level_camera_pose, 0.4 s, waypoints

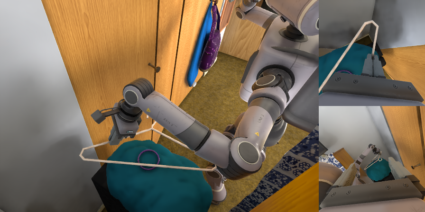R 330 271 803, -69 7 -72, -66 35 66, 94. L -111 551 345, -38 92 -10, -35 -5 93, 6. Camera 1642, 4 74 67, 100 -5 0
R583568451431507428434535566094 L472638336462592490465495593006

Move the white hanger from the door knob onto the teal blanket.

L474644329463592486466501594000
